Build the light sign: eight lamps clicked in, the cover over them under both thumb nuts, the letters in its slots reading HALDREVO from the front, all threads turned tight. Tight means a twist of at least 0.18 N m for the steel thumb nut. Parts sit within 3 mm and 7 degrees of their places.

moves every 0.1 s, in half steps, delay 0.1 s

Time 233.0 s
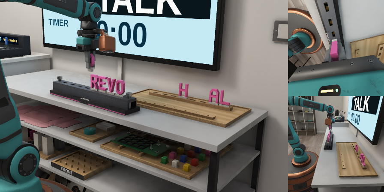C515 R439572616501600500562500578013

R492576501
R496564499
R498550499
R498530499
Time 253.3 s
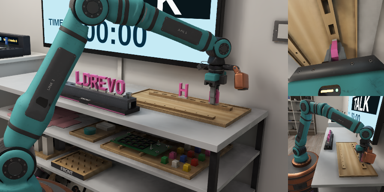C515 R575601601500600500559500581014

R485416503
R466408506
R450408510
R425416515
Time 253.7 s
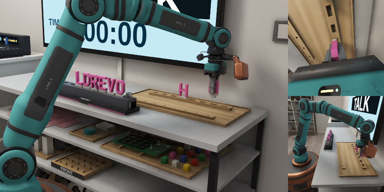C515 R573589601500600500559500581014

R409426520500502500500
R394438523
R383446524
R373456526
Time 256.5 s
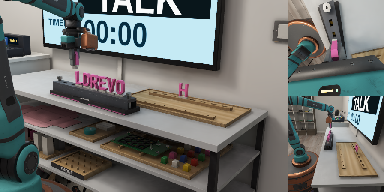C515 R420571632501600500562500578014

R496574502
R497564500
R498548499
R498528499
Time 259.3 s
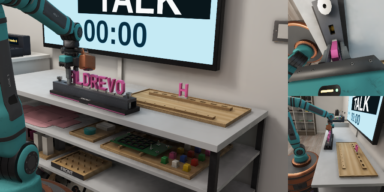C515 R418592632500600500562500579028

R500448497
R498426499
R498412499
R498406499
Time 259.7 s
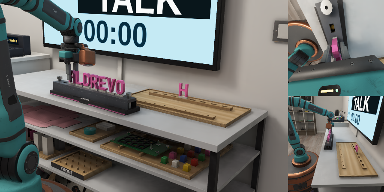C515 R418586632500600500562500579028

R518416497
R551438493
R587460490
R613476488
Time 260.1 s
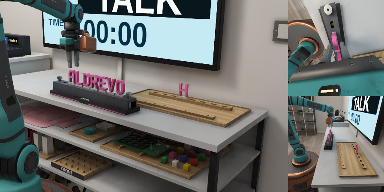C515 R421572632500600500562500579028

R627486487
R635492486
R642494484501498498500
R650496484
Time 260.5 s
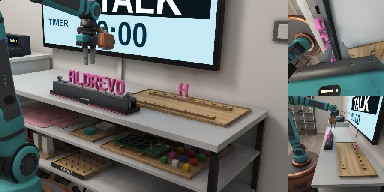C515 R441569631499600500562500579028

R656496483500498497500
R662496483
R667498482498498499500
R670498482
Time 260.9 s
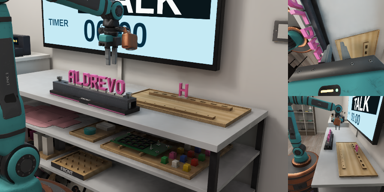C515 R466568629499600500561500579028

R670502482
R667502482
R662506483500498497500
R656508483
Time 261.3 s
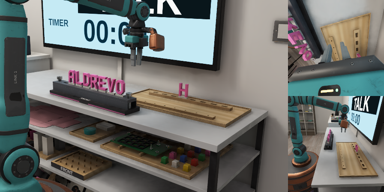C515 R498568626499600500560501580028

R649512485
R644516486
R635522486
R627528487
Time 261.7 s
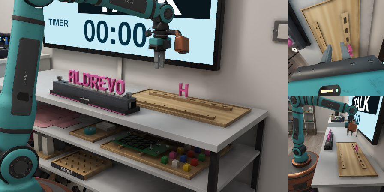C515 R520570624499600500559500580028

R610538488
R593548490
R567552492
R541546495
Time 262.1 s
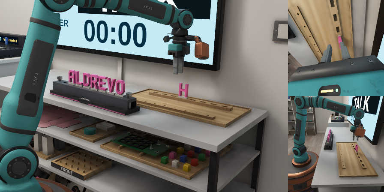C515 R541578623499600500559500580028

R518534497
R504520498
hold
R498504499500498500500
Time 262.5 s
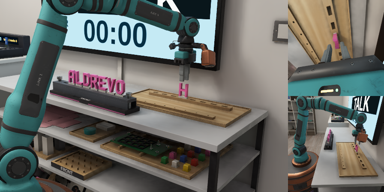C515 R545583622500600500559500580028

hold
hold
hold
hold
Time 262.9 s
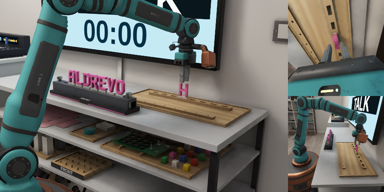C515 R545584622500600500559500581028

R498510499
R498524499
R498544499
R498558499
R498566499
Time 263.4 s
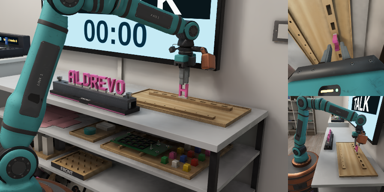C515 R544589622500600500559500581028

R498564499
R498554499
R498538499
R498522499
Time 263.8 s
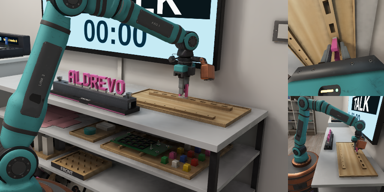C515 R545599622500600500559500581028

hold
hold
R498498499501500498472
hold
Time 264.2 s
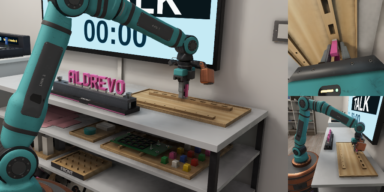C515 R545602622500600500559500581026

hold
hold
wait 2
R498478499
R497458500
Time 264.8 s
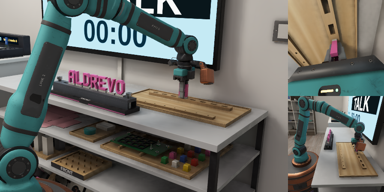C515 R544602622500600500559500581013

R493432499
R486416501
R469408503
R451406505
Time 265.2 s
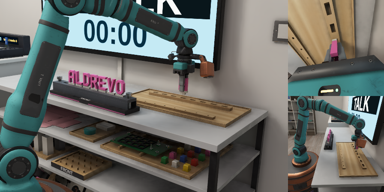C515 R544593622500600500559500581013

R427412509
R409422512
R392434513499502502500
R379444515
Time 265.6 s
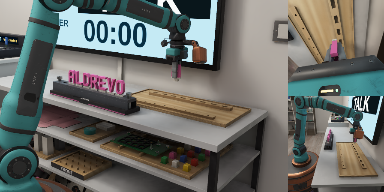C515 R533579624501600500559499581013

R368456516
R358464519
R351472521
R347476519502502501500
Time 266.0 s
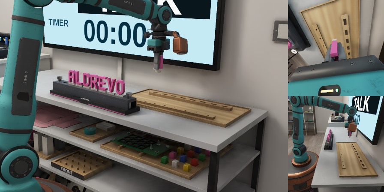C515 R512571627500600500560500580013

R341484520
R336488520
R332494522
R332496522
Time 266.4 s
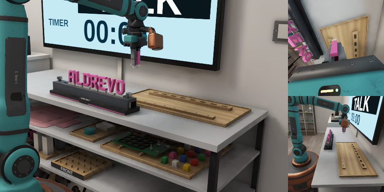C515 R486568630501600500560500580013

R334498522502502501500
R337498522
R341500520
R345500518
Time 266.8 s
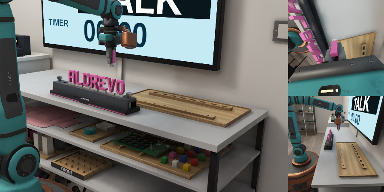C515 R459568634501600500561499579013

R353502519500502503500
R358502519
R364504518
R369506518
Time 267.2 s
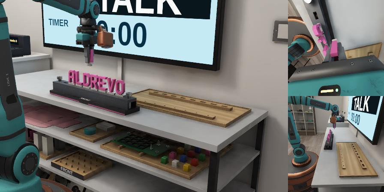C515 R434568637501600500562499579013

R379508515
R393516514
R424534509
R456556505
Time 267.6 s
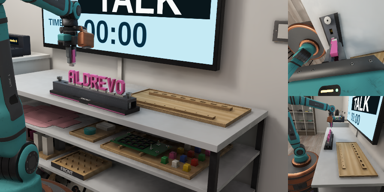C515 R414570639501600500562500579013

R480570502
R494574500500502500500
R498564499
R498548499
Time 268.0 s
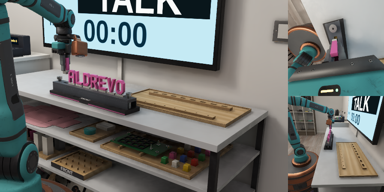C515 R408580640500600500562500579013

R498528499
R497516497
hold
R500502497
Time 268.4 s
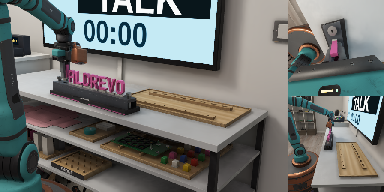C515 R408587640500600500562500578013

hold
hold
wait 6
R500502497500498500500
R500508497
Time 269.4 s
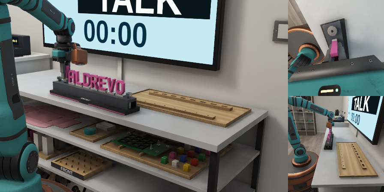C515 R408588640500600500562500578013

R500512497
R500514497
R500516497
R500518497
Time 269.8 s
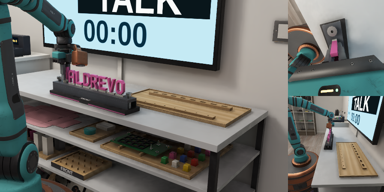C515 R408590640500600500562500579013

R500514497
hold
hold
R498500499500500500513
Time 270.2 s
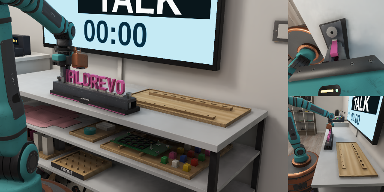C515 R408592640500600500562500579013

hold
hold
hold
R500496497
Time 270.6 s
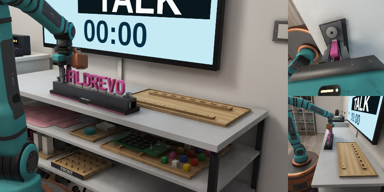C515 R408592640500600500562500579026

R500482497
R500466497
R498444499
R498430499
R498418499
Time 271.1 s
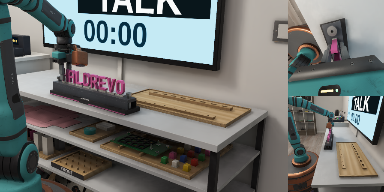C515 R408588640500600500562500579026

R498414496
R495412496
R490412494500500500509
R473414488
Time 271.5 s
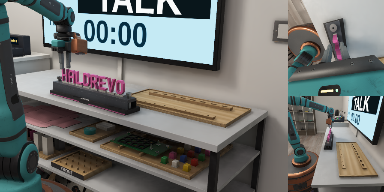C515 R408575640500600500562500579026

R457420479500500500519
R439442469
R432468466500500500503
R438488471
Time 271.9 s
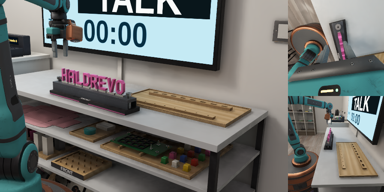C515 R401561636500600500562500579049

R456496478
R473498488
R485498493
R491496495
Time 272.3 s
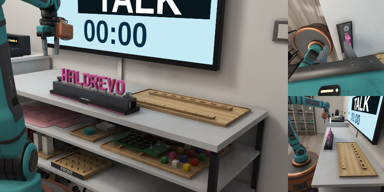C515 R394560633500600500562500579049

hold
hold
hold
hold
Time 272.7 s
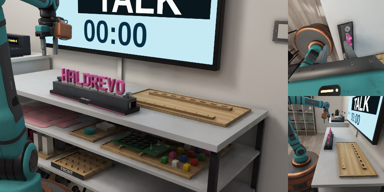C515 R393560633500600500562500579049

hold
hold
hold
hold
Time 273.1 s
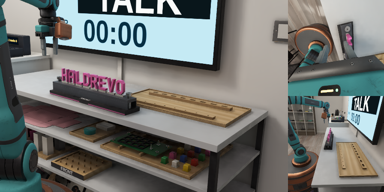C515 R393560633500600500562500579049

hold
hold
